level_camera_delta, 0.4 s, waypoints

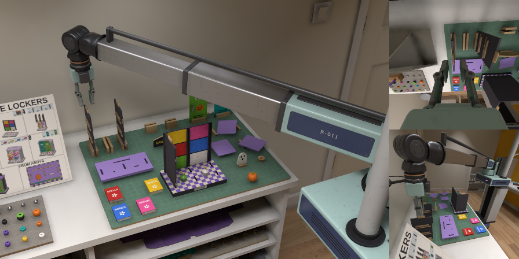R -360 867 1430, 2 100 1, 92 -2 39, 25. Base. Camera 1095, 1 57 82, 100 -1 0

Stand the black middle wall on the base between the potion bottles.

R499555500499500499500 B500500500
